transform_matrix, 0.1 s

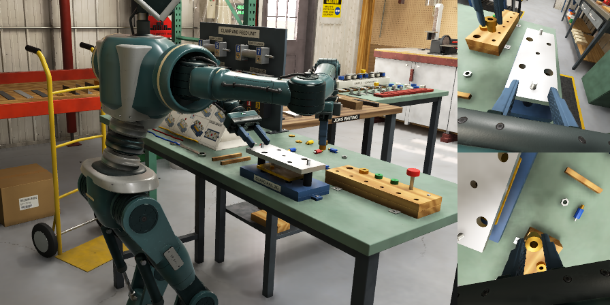R 442 -338 128, 0 -2 -100, 76 64 -1, 27. L 320 -186 102, -1 -88 -48, -100 1 0, 50. Base. Camera -657 -1355 506, 57 77 -28, 81 -59 3
right matrix: -0.645 0.764 0.004 0.442 0.764 0.645 -0.024 -0.338 -0.021 -0.012 -1.000 0.128; gripper: 0.027
left matrix: -0.003 -1.000 -0.005 0.320 -0.483 0.006 -0.876 -0.186 0.876 0.000 -0.483 0.102; gripper: 0.050
base: 0.000 0.000 0.000

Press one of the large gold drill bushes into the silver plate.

right matrix: -0.645 0.764 -0.004 0.398 0.764 0.645 -0.018 -0.310 -0.011 -0.015 -1.000 0.139; gripper: 0.000
left matrix: 0.003 -1.000 -0.005 0.321 -0.505 0.003 -0.863 -0.185 0.863 0.005 -0.505 0.094
